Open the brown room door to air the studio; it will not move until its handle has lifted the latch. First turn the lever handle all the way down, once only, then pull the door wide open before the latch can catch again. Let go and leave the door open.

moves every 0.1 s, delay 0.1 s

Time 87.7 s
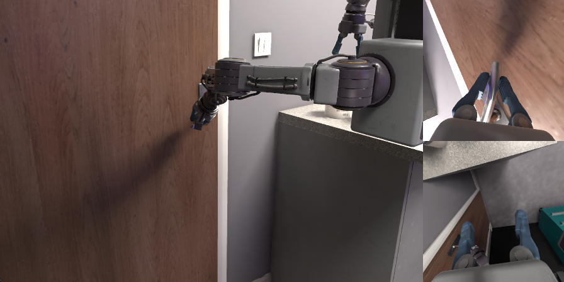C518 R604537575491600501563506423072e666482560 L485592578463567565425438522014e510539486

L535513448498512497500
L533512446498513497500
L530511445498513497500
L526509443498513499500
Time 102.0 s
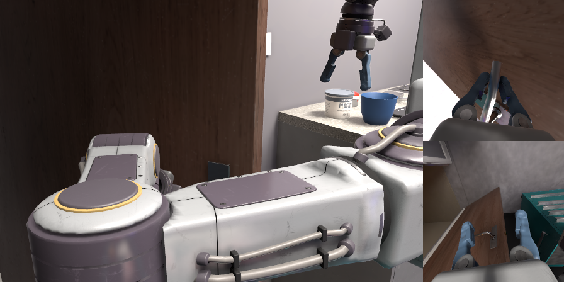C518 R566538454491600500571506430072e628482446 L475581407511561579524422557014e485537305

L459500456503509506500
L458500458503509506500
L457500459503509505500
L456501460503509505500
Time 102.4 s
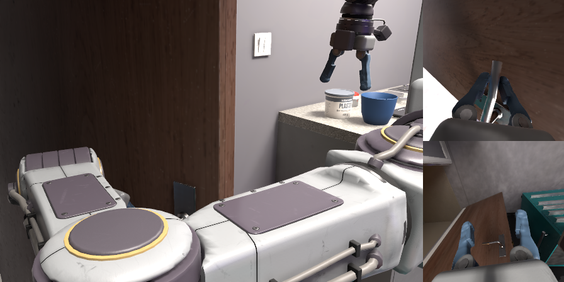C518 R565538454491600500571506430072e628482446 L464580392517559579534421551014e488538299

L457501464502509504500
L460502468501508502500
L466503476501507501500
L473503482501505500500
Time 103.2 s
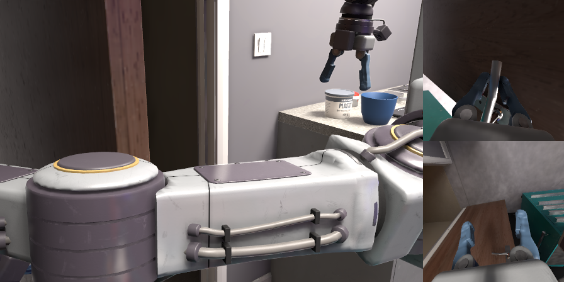C518 R565537454491600500571506430072e628482446 L441579370529557577546421541014e481533314

L497502503500500501500
hold
hold
hold
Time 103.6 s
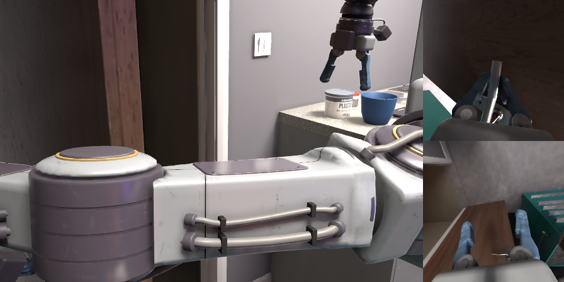C518 R565538454491600500571506430072e628482446 L441579370529557577546421541014e481533315

L499500501500500501529
L498498499500500500500
L498496497500498500500
L498495494501496499500
L497489488502492498500
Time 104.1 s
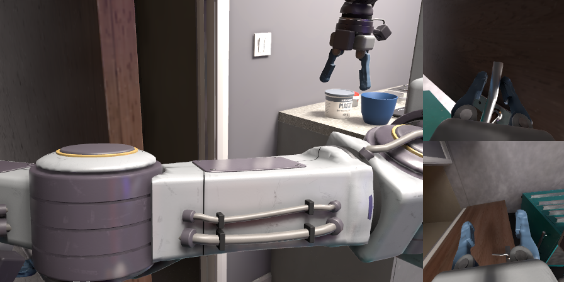C518 R565537455491600500571506430072e628482446 L440579370528557577546421541026e481532315

L497484482503488498500
L499478478504484497500
L502475476505482497500
L506473476505482496500
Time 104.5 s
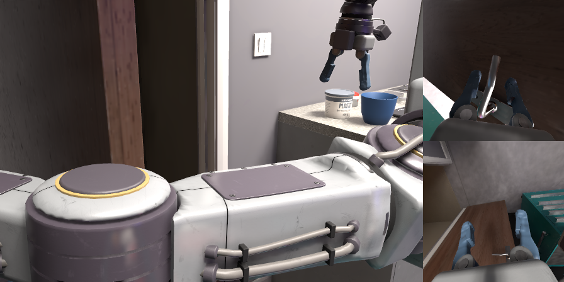C518 R565537455491600500571506430072e628482446 L439574364519554582538419544043e485534305

L509472477505482496500
L511473479505484497500
L512475481504487498500
L510480484
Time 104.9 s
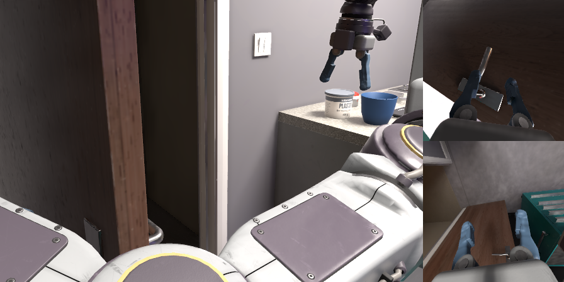C518 R565537454491600500571506430072e628482446 L442564356502548588524415546043e496540290

L508486489501497499500
L504492494
hold
hold
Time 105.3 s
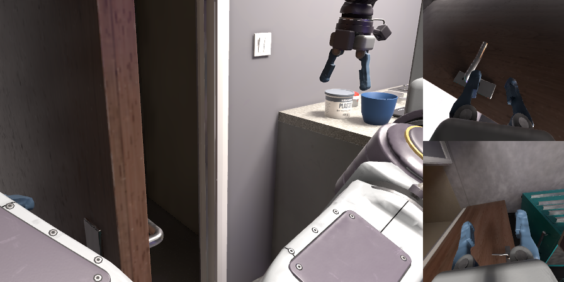C518 R565537454491600500571506430072e628482446 L445558351496546588520414546043e501543286

hold
hold
hold
hold
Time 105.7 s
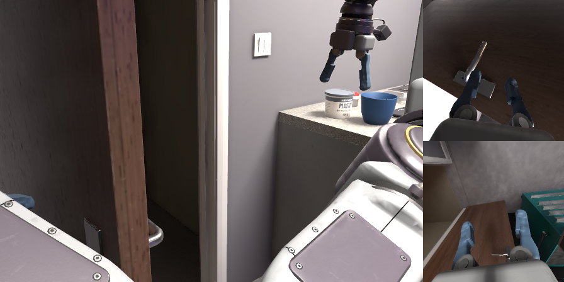C518 R565537455491600500571506430072e628482446 L445557351496546589520414546043e501542286

hold
hold
hold
hold
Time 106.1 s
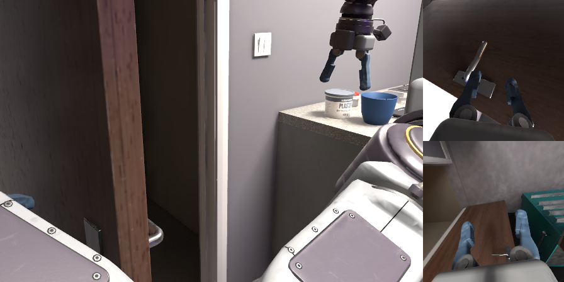C518 R565537455491600500571506430072e628482446 L445558351496546589520414546043e501542286

done
